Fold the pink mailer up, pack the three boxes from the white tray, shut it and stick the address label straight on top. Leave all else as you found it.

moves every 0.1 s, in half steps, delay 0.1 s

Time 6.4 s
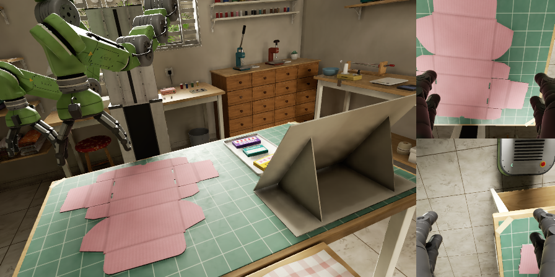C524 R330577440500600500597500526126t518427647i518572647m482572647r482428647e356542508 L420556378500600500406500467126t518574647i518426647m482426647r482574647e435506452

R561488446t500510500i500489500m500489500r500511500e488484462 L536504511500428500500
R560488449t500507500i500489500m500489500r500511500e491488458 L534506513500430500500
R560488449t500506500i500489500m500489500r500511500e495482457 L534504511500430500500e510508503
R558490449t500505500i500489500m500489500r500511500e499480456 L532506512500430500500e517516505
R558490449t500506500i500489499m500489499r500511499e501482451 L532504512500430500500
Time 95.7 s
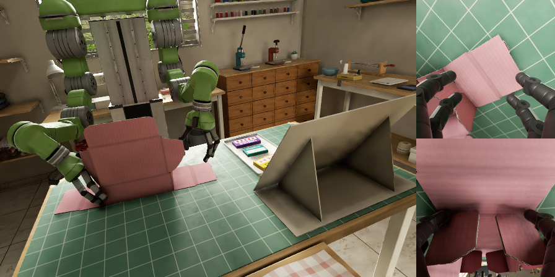C524 R401602406555582516472500596101t519443646i518559646m482588637r482411636e358564471 L477589427480598495591517462079t519548646i518453646m482457652r482540651e461551498

Rm500489506r500510506
hold
Rm500494503
Rm500493503r500509504
Rm500492504r500510504
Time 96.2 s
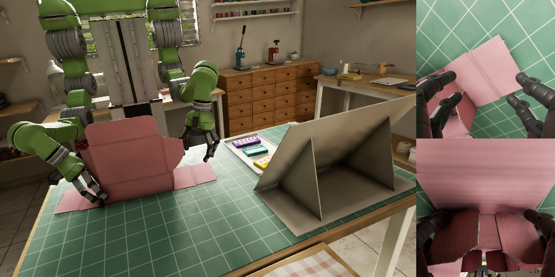C524 R401602406555582516472500596101t519443646i518559646m482582640r482417640e358564471 L477589427480598495591517462079t519548646i518453646m482457652r482540651e461551498

Rm500491504r500510504
Rm500491504
Rm500493503r500501501
Rm500497502r500497499
hold
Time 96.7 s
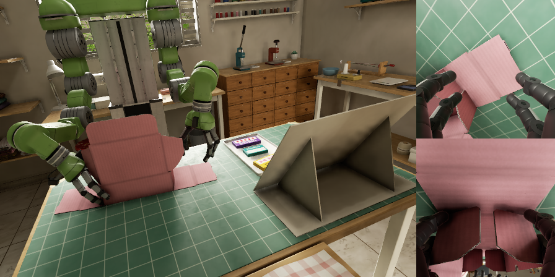C524 R401602406555582516472500596101t519443646i518559646m482577642r482424643e358564471 L477589427480598495591517462079t519548646i518453646m482457652r482540651e461551498

Rm500504498r500496498 Lt500500501m500499500
Rm500506496r500495498 Lt500504502i500496501m500495500r500505501
Rm500508495r500495498 Lt500511502i500487502m500485499r500516500
Rm500506496 Lt500519501i500479501m500476496r500527497
Rm500502499r500500501 Lt500519499i500479499m500475495r500528495
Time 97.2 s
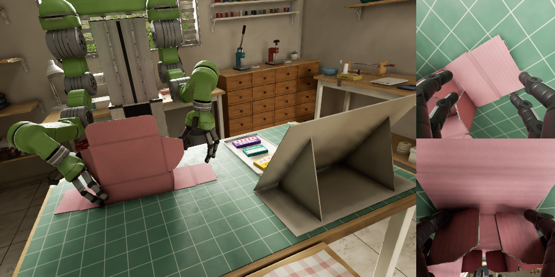C524 R401602406555582516472500596101t519443646i518559646m482584638r482416640e358564471 L477589427480598495591517462095t519555648i518444648m482448652r482549652e461551498

Rm500497502r500504501 Lt500514498i500486498m500482495r500520495
Rm500493505r500507503 Lt500508499
Lt500504499m500496499
Rr500501501
hold
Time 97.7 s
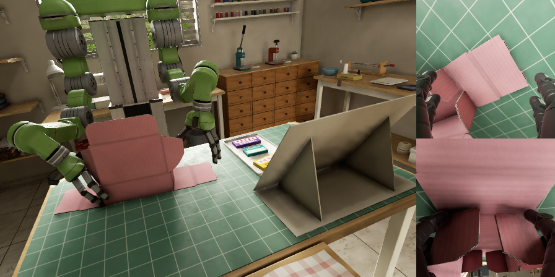C524 R401602406555582516472500596101t519443646i518559646m482583640r482420641e358564471 L477589427480598495591517462126t519574647i518426646m482426646r482573647e461551498

hold
L503504501503494501500t500496500i500503500m500503500r500497500
Rr500502500 L506506500503488501500t500490500i500509500m500509500r500491500
L508508499503486503500t500487500i500512500m500512500r500488500e504498499
Rr500503500e500504511 L506508500503486503500t500489500i500512500m500511500r500488500e504494501
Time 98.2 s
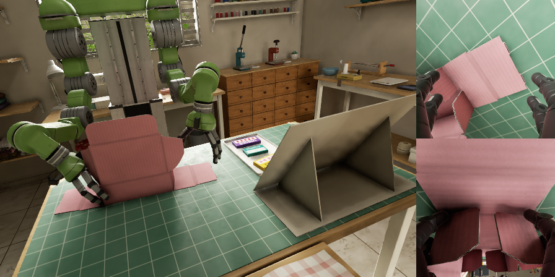C524 R401602406555582516472500596101t519442646i518559646m482583640r482419641e358564471 L477590427479598495593518468118t519567647i518433647m482432647r482567647e462551498

L506508500503484503500t500493500i500511500m500511500r500489500
L506508500503484503500t500495500i500512500m500511500r500488500
L508506499503486503500t500496500i500512500m500511500r500488500
L506508500503486503500t500495500i500512499m500511500r500488499
L506508500503486503500t500493500i500512493m500511496r500488493
